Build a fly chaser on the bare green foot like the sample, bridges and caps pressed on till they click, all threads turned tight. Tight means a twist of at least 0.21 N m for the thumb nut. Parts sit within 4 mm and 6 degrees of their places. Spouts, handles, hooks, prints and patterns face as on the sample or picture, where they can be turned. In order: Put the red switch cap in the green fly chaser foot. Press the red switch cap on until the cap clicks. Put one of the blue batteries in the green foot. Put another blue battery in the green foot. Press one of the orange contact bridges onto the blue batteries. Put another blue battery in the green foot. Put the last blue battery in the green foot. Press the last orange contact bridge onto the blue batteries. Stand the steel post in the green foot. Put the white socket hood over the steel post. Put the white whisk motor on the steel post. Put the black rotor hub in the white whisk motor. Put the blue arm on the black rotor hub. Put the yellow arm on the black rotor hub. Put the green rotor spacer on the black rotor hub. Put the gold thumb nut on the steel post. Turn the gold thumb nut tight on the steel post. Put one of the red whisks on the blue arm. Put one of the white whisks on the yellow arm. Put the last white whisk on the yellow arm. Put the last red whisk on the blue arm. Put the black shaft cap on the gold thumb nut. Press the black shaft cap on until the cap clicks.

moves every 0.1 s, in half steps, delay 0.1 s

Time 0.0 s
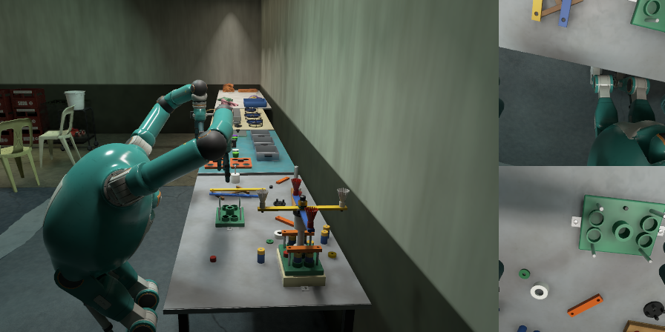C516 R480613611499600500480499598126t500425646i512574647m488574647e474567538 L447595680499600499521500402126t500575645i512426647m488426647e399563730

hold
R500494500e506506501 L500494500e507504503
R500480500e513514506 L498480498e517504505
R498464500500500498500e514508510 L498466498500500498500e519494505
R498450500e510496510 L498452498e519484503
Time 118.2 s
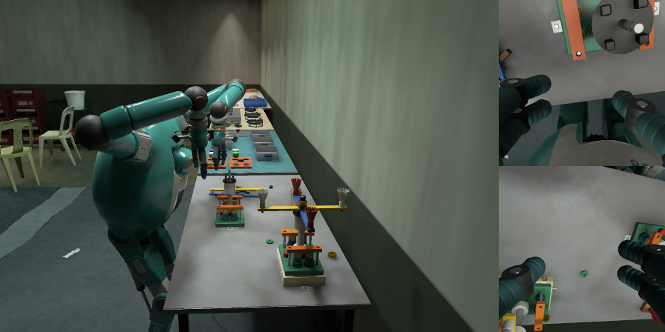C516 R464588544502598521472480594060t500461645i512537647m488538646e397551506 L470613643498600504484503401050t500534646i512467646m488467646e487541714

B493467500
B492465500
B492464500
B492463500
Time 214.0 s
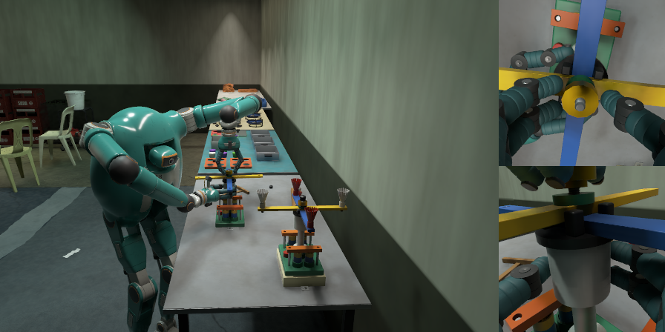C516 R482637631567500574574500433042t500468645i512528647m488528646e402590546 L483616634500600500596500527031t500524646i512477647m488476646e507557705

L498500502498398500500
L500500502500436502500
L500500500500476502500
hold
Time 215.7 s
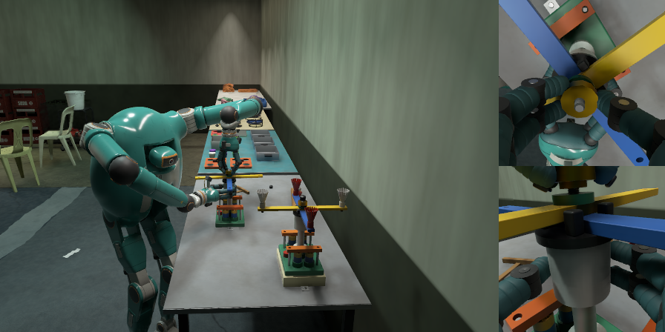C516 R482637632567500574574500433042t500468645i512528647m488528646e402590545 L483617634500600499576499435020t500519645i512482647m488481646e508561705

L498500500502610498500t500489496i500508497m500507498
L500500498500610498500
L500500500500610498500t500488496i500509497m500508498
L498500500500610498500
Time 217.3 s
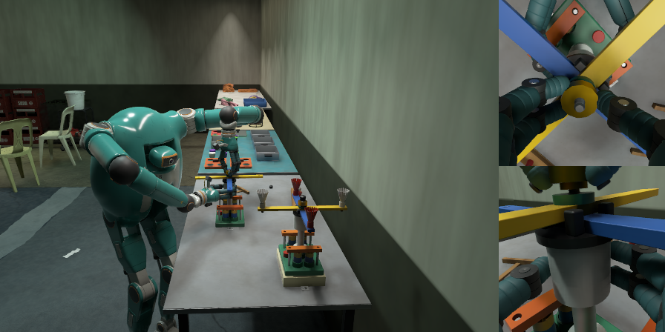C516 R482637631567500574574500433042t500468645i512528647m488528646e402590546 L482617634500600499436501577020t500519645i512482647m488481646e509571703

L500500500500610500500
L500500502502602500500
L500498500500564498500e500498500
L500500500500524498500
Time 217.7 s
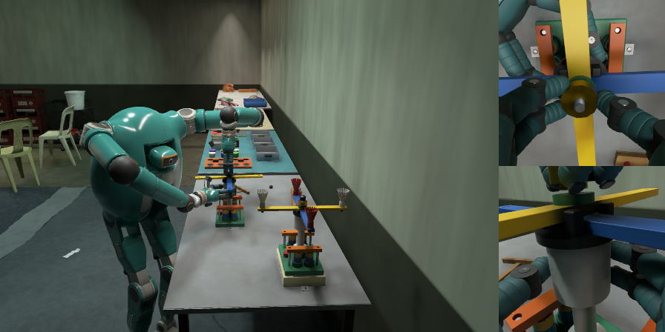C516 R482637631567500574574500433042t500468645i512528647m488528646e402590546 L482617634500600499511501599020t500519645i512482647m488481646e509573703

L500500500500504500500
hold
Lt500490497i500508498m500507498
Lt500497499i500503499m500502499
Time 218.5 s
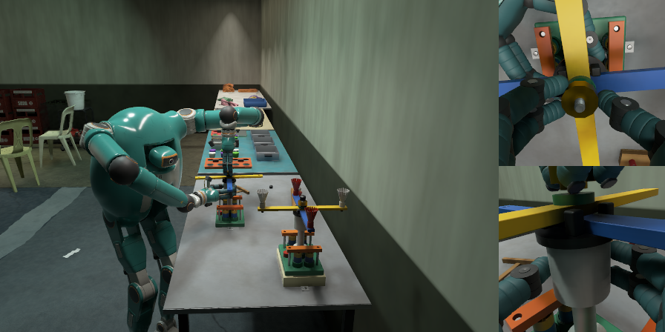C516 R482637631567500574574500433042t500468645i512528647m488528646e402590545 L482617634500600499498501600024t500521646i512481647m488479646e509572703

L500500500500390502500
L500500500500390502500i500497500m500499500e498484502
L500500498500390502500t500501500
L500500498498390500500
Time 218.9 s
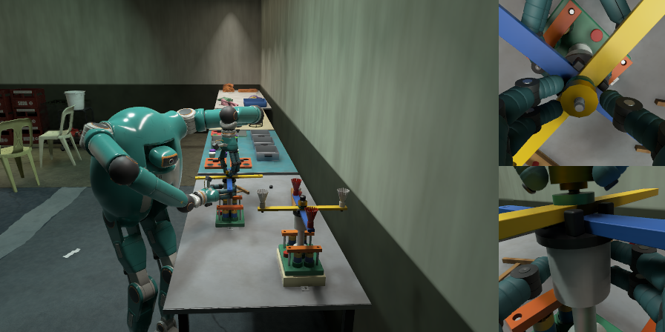C516 R482637631567500574574500433042t500468645i512528647m488528646e402590546 L482617634500600500425500566030t500524646i512477647m488477646e509570703

L500502500498390500500
L500500500500390502500
L500498500500390502500i500500499e498484500
L500500498500390502500
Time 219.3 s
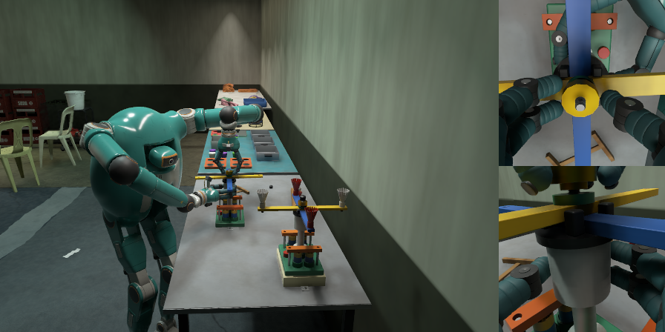C516 R482637631567500574574500433042t500468645i512528647m488528646e402590546 L482617634500600499401500490030t500524646i512476647m488477646e509569703

L500500500498390502500
L500500500498390502500
L502498500500390500500e496484501
L502500500500390502500
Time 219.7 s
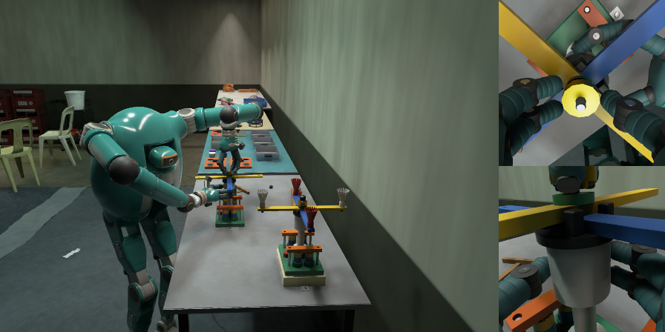C516 R482637631567500574574500433042t500468645i512528647m488528646e402590545 L482617634500600499440499420030t500524646i512476646m488477646e509566704

L500500500500390502500
L500502502500390502500
L502500500500390500500e498484502
L502500500500390502500
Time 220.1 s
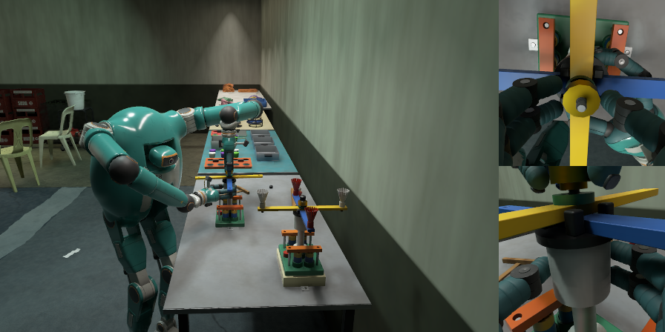C516 R482637631567500574574500433042t500468645i512528647m488528646e402590546 L482617634500600499519499402030t500524646i512476646m488477646e508564704

L500500500500390502500
L500498502500390500500
L500500502500390500500
L500500502498390502500e497484505
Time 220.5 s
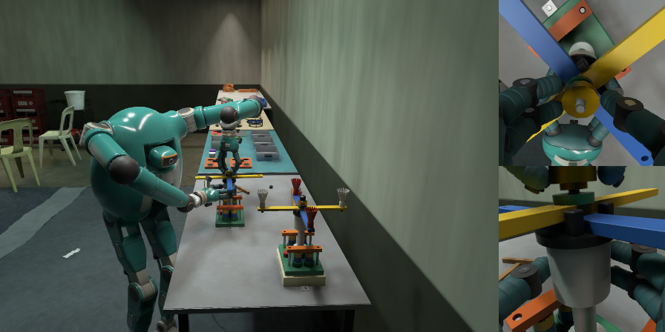C516 R482637631567500574574500433042t500468645i512528647m488528646e402590546 L483617634501600500590499457030t500524646i512476646m488477646e507561705

L498500500498392502500
L498500502500390502500
L500500502500390502500
L500500500500390502500e496484503
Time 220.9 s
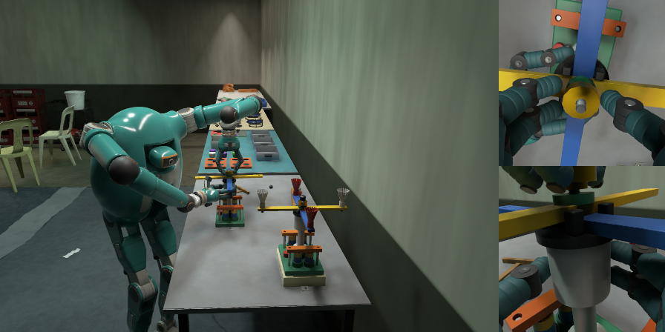C516 R482637631567500574574500433042t500468645i512528647m488528646e402590545 L482617634500600500596500527030t500524646i512476646m488477646e507558705

L500498500498398500500
L500498500500436500500
hold
L498502500500496500500
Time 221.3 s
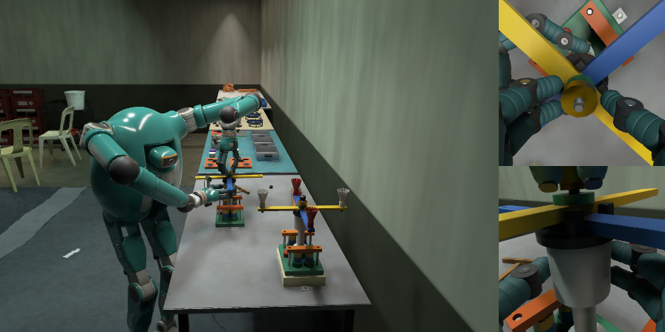C516 R482637631567500574574500433042t500468645i512528647m488528646e402590545 L483617634500600499565500576030t500524646i512476646m488477646e506556705

hold
L500500500
Lt500495500i500503500m500504500
Lt500494500i500504500m500505500
L498500500500508500500
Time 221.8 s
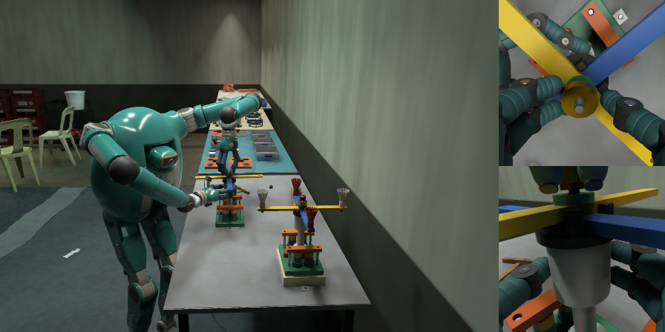C516 R482637631567500574574500433042t500468645i512528647m488528646e402590545 L482617634500600499564500577029t500523646i512477646m488477646e506556705

L498500500500546500500t500499499i500504500m500505500
L500500500500588500500t500500499i500504500m500499500
L500500500502606500500i500504500m500499500
L500500502502610498500t500496499i500501500m500502499
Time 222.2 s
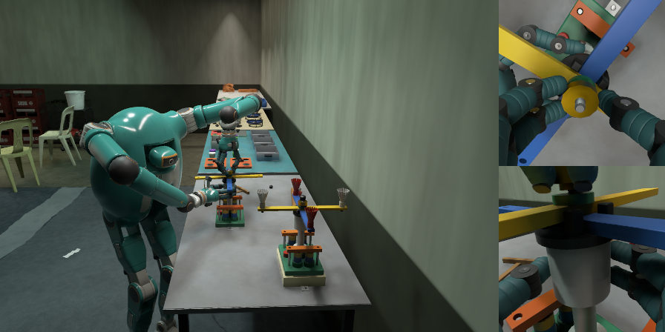C516 R482637631567500574574500433042t500468645i512528647m488528646e402590545 L482617634500600499586501551023t500521646i512480646m488481647e507557705

L502500500500610498500t500492498i500503499m500508498e502510500
L502500498500610498500t500487496i500506498m500511497
L500500498500610498500t500492497i500503498m500507498
L498500498500610500500t500493498i500502499
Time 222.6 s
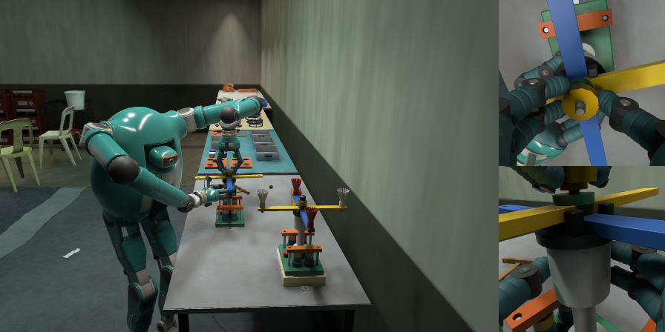C516 R482637631567500574574500433042t500468645i512528647m488528646e402590545 L483617634500600499596500471021t500520645i512483646m488481647e507560705

L498500498502610500500t500492498i500502499m500508498e501506496
L498500498502610498500t500491497i500504499
L498500498500610498500t500489496m500509497
L498500500500612498500t500488495i500506498m500510496
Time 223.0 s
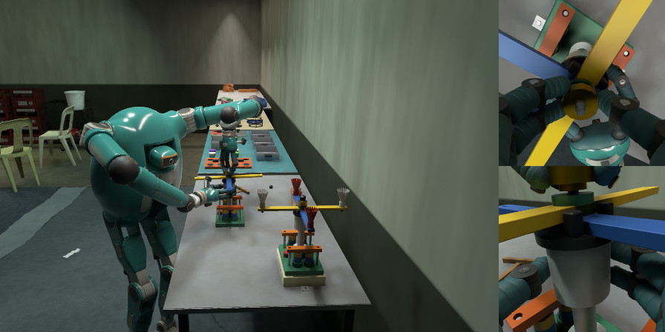C516 R482637631567500574574500433042t500468645i512528647m488528646e402590546 L483617634500600500544500410021t500520646i512483646m488481647e508562704

L498500500500612498500t500487495i500506498m500512496
L496500501502610498500
Ri500490498m500491498 L496500503502610498500e502508498
L496500503502610500500
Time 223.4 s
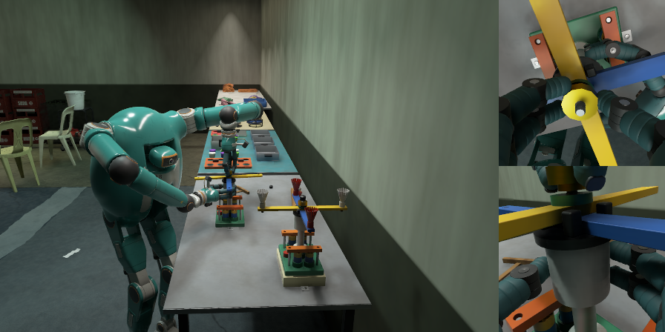C516 R482637632567500574574500433042t500468645i512527646m488527646e402590546 L482617634501600499463500407020t500519645i512483646m488481647e508565704

L498500502502610500500
L498500502500610500500
L498500502500610498500e500506502
L498500502502610498500
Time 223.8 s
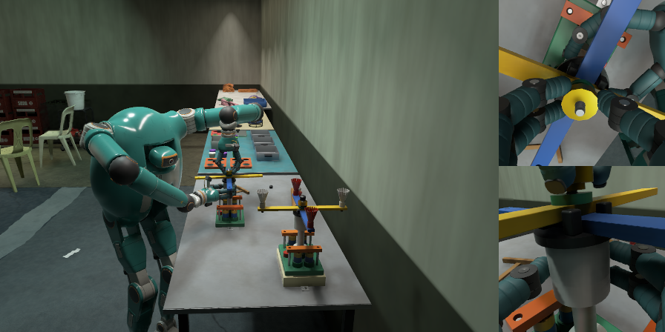C516 R482637632567500574574500433042t500468645i512527647m488527646e402590546 L482617634500600499407500464020t500519645i512483646m488481647e509568703

L498500502502610498500
L500500502500610500500
L500500502500610500500t500491497i500503499m500509497
L500500502502610498500e500506500
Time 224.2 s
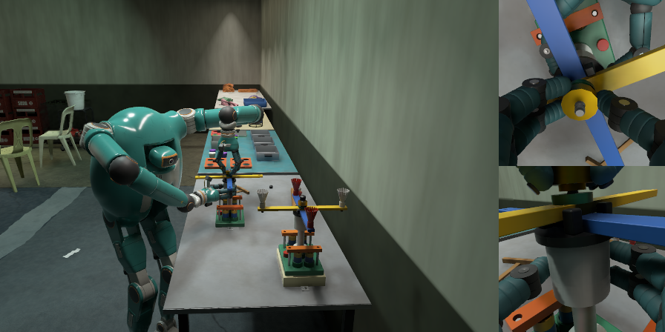C516 R482637632567500574574500433042t500468645i512528647m488527646e402590546 L482617634500600499411501545020t500519645i512483646m488481647e509570703

L500500502502612498500
L502500502500610498500
L502500500500610498500
L502500500502602498500
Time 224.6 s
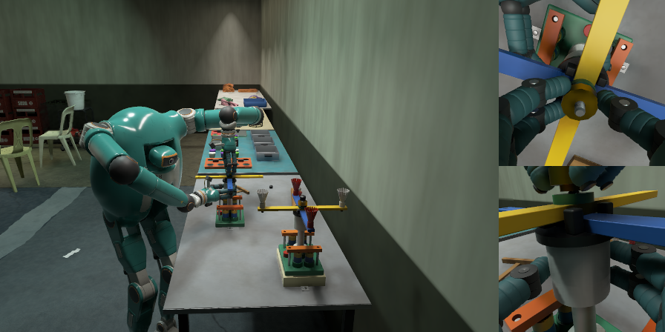C516 R482637631567500574574500433042t500468645i512528647m488528646e402590546 L482617634500600499473501596021t500519645i512483646m488481647e509572703

L500500500502564500500
L500500500
L500500500500504500500
hold
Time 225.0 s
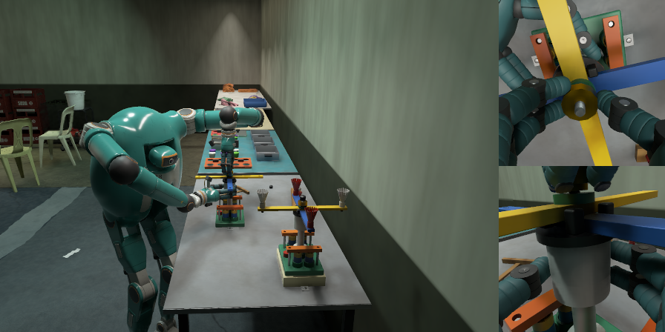C516 R482637631567500574574501433042t500468645i512528647m488528646e402590546 L482617635500600499522501598021t500519645i512483646m488481647e509574703

hold
Lt500493498i500502500m500507498
L500500500500492500500t500498500i500501500m500502500
L500500500500454500500t500501500i500499500m500499500e500490502
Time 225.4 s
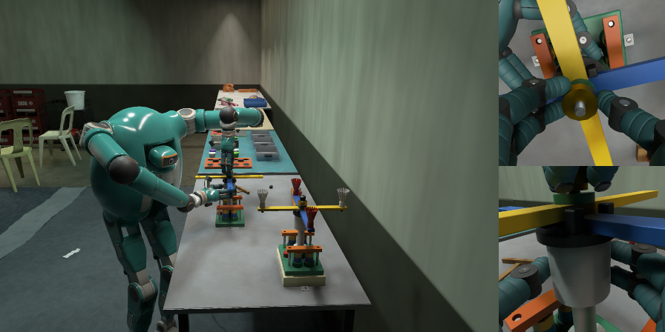C516 R482637631567500574574501433042t500468645i512528647m488528646e402590546 L482617635500600499521501598021t500520645i512483646m488480647e509574703

L500500500500412502500t500502500i500498500m500498500
L500500500500394502500t500503500i500496500m500497500
L498500498498390500500
L498500498498390500500e498486502
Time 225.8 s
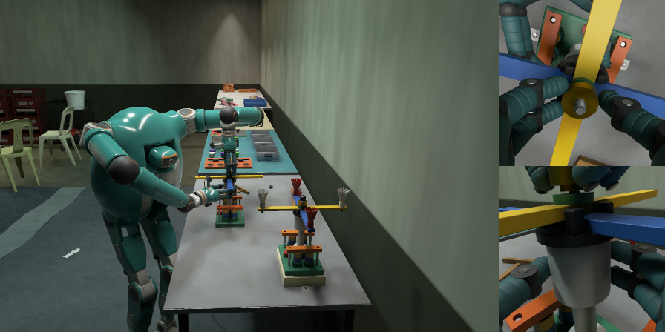C516 R482637632567500574574501433042t500468645i512528647m488528646e402590546 L482617634500600499459501591026t500522646i512480646m488478647e509572703

L500500500500390502500
L500498500500390502500i500498500
L500500498498390502500t500501500
L500500498498390502500e498486502
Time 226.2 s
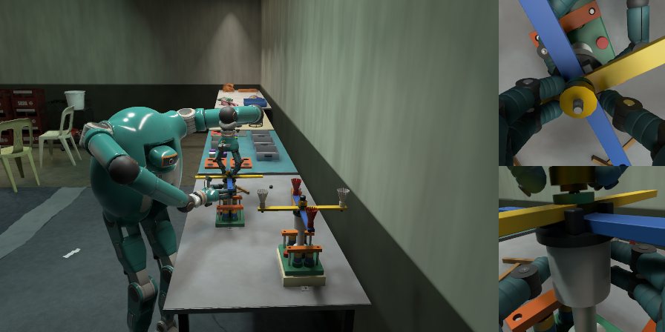C516 R482637631567500574574500433042t500468645i512528647m488528646e402590546 L482617634500600499405501531029t500523646i512478646m488477647e509569703

L500500500500390502500
L502500500500390500500
L502500498498390500500i500499501
L500500500498390502500
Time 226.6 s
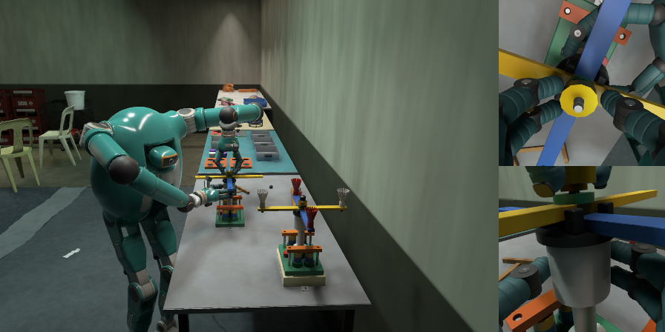C516 R482637631567500574574501433042t500468645i512528647m488528646e402590546 L482617634501600499413500451030t500524646i512477646m488477647e509567704

L500500500500392502500e498484502
L502500500500392502500
L502498500500390502500
L500500500500390500500
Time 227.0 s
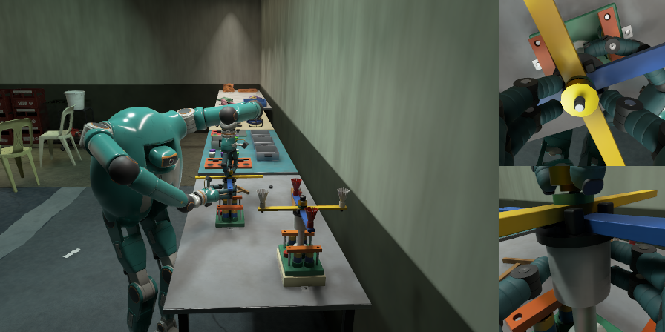C516 R482637631567500574574501433042t500468645i512528647m488528646e402590546 L482617634500600499477499403031t500524646i512476647m488477647e508565704

L500500500500390500500
L500500502498390502500e497486505
L502500502498390502500
L500500500500390502500
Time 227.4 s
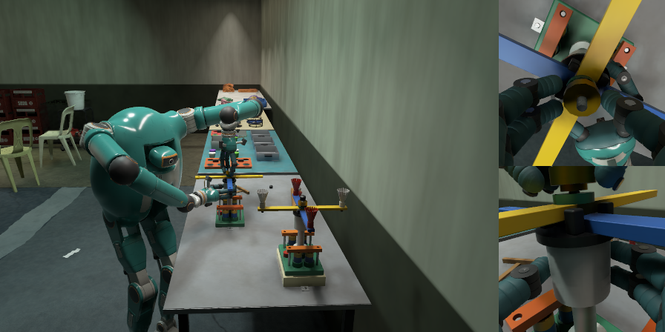C516 R482637631567500574574501433042t500468645i512528647m488528646e402590545 L482617634500600499557499418031t500524646i512476647m488477647e508562704

L500500500500390502500
L500500502500390500500e496484503
L500500502500390500500
L500500500498390502500
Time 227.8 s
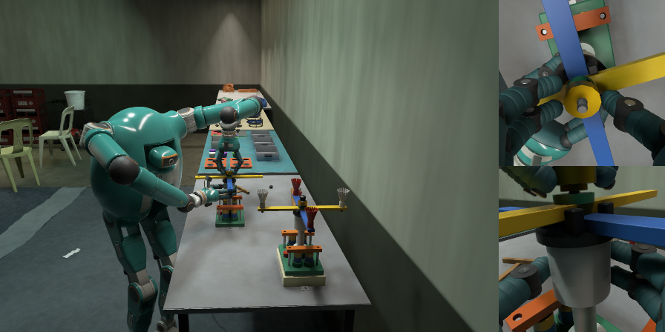C516 R482637631567500574574500433042t500468645i512528647m488528646e402590545 L483617634500600500599499486031t500524646i512476647m488477647e507560705

L500500500498390502500
L498500502500390502500e496484503
L498500502500398502500
L500500500500436500500
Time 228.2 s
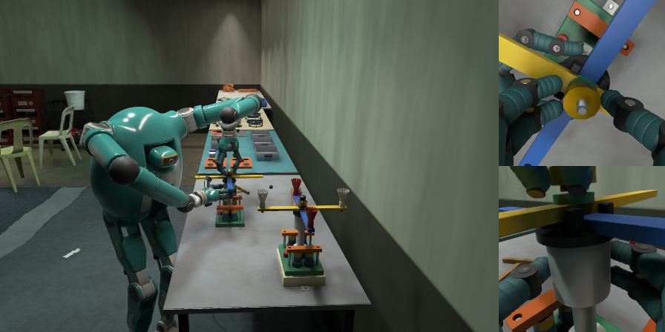C516 R482637631567500574574501433042t500468645i512528647m488528646e402590545 L482617634500600499578500563031t500524646i512476647m488477647e507557705

L500500500
hold
L500500500500500500500
hold
Lt500495500i500505500m500505500
L500498500498500502500t500494500i500506500m500506500
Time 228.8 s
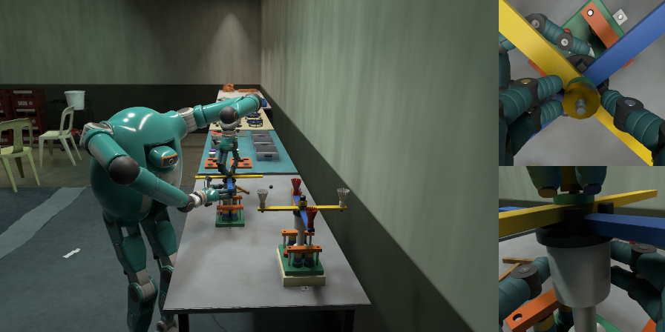C516 R482637631567500574574501433042t500468645i512528647m488528646e402590545 L482617634500600499564500577031t500524646i512476647m488477647e506556705

L502498502498508502500t500494500m500506500
L502498502498546502500t500499499i500506499m500502499
L502500500500586500500t500500499i500506500
L502500498500606498500t500497499i500501500m500503499
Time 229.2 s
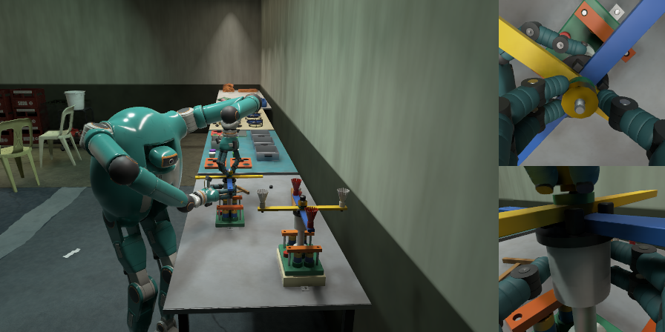C516 R482637631567500574574501433042t500468645i512528647m488528646e402590545 L483617635498600499580502559023t500521646i512482647m488480647e507557706

L502500498500610498500t500491498i500503499m500506499e502508498
L502500498498610498500t500486496i500506497m500509497
L500500498498610498500t500488496i500507497
L498500498500610498500m500510497
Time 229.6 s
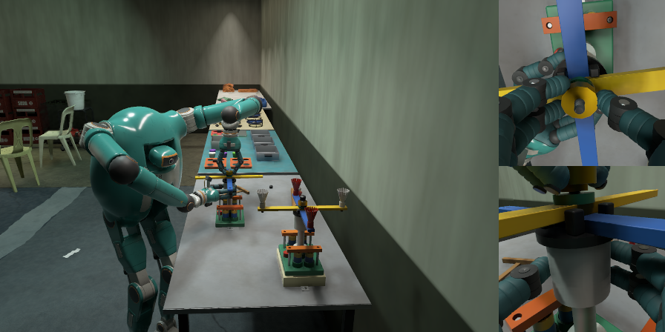C516 R482637631567500574574501433042t500468645i512528647m488528646e402590546 L483617634498600499598502481021t500519646i512483647m488480647e507559706

L498500500499610496500
L500500500498610498500
L498500500500610498500t500489496e502506498
L498500498500610498500
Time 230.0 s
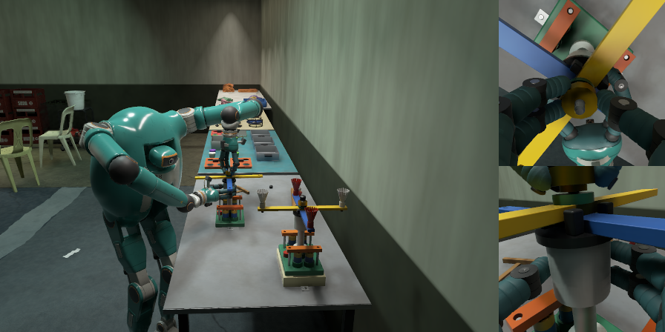C516 R482637631567500574574500433042t500468645i512528647m488528646e402590546 L483617634498600499553500415020t500519646i512483647m488481647e508563705

L498500498500612498500
L498500500498610498500t500487495i500508497m500511496
L498500500498610498500t500486495i500509497
L498500502500610498500m500512496
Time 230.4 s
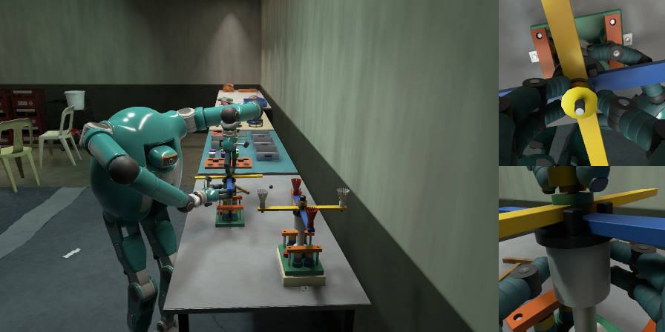C516 R482637632567500574574500433042t500468645i512528647m488528646e402590546 L483617634499600499473498404020t500519646i512483646m488481647e508565705

L498500502500610498500e502506500
L498500502500610498500i500509497
L498500502500610498500
L500500502500610498500
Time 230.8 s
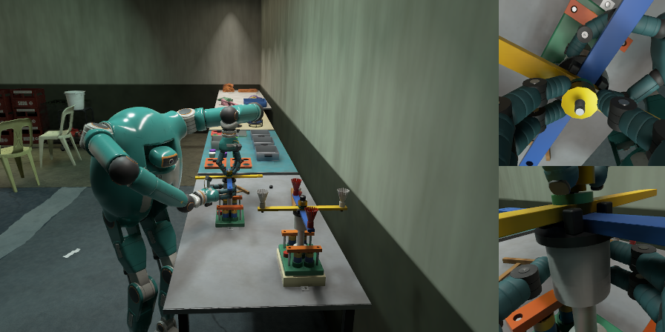C516 R482637632567500574574500433042t500468645i512528647m488528646e402590545 L482617634499600499411499455020t500519646i512483646m488481647e509567704

L500500502498610498500
L500500502498608498500e498504502
L500500502500608498500
L500500502500610498500
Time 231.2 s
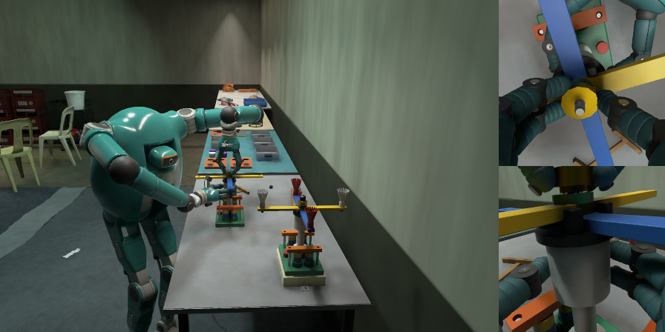C516 R482637632567500574574500433042t500468645i512528647m488528646e402590546 L482617634499600499406499535020t500519646i512483646m488481647e509570704

L500500500500610498500
L502500500498610498500
L502500502498610498500
L500500502500610498500
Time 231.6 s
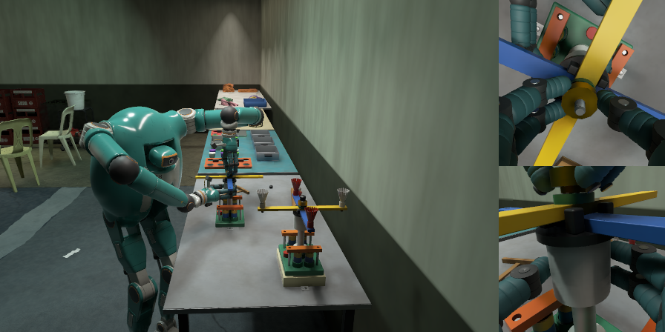C516 R482637631567500574574500433042t500468645i512528647m488528646e402590546 L482617634498600498463501593020t500519646i512483646m488481647e509572704

L500500500500602498500
L500500500500564498500
hold
L500500500500504500500
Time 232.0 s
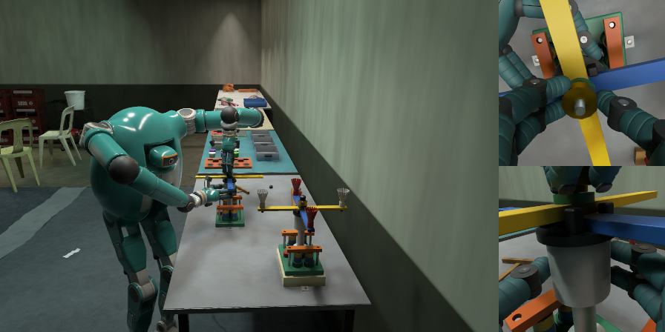C516 R482637631567500574574501433042t500468645i512528647m488528646e402590546 L482617635499600499521502598020t500519646i512483646m488481647e509574704

hold
hold
Lt500489496i500507498m500509498
L500498500500492500500t500496499i500502499m500503499
L500498500500454500500t500501500i500499500m500499500e500488502
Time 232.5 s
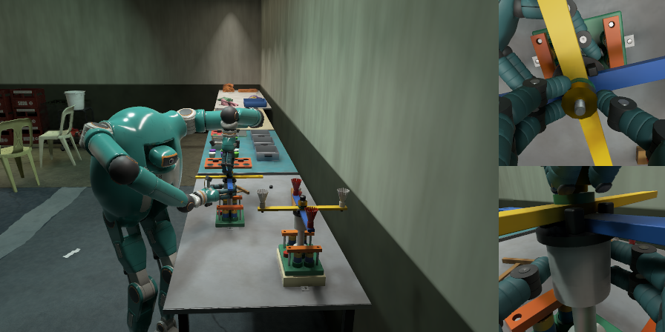C516 R482637631567500574574501433042t500468645i512528647m488528646e402590546 L482617635499600499521502598020t500519646i512483646m488481647e509575704

L500500498500412502500t500502500i500498500m500498500
L500500498502394502500t500503500i500497500m500497500
L500500500502390502500t500504500i500495500m500496500
L498500500500388502500m500497500e498486502
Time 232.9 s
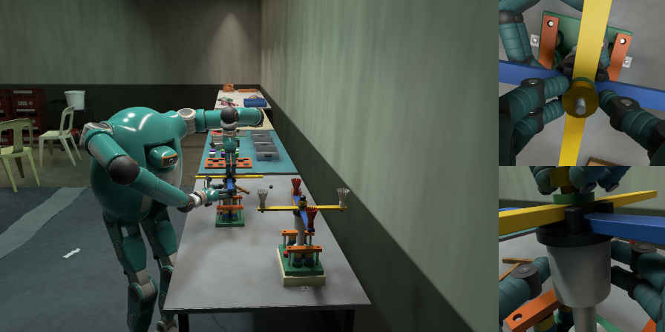C516 R482637631567500574574501433042t500468645i512528647m488528646e402590546 L482617634499600499468501595025t500522646i512481647m488478647e509573704

L498500500500388502500
L500500500500390502500m500500499
L502500498500390502500t500500499
L500500498500390502500e498484502
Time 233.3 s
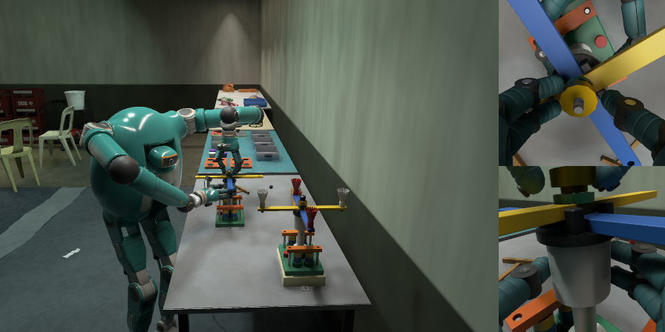C516 R482637631567500574574500433042t500468645i512528647m488528646e402590546 L482617634499600499408500539031t500525646i512477647m488476647e509570704

L500500498500388502500m500501500
L500498500500388502500
L500500500501390504500
L502500500501390504500
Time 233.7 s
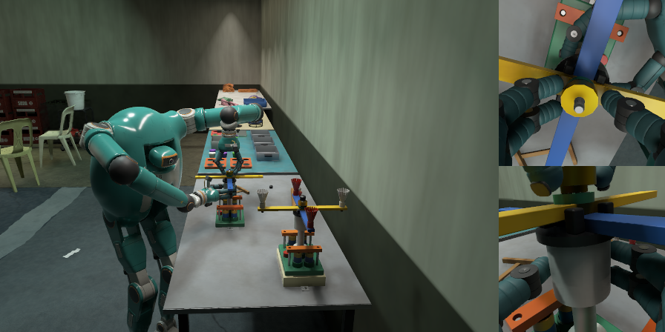C516 R482637631567500574574500433042t500468645i512528647m488528646e402590546 L482617634499600499409499458031t500525645i512477647m488476647e509568704

L502500500502390502500e498484500
L500500500502390502500
L500500500500390502500
L502500500500390502500
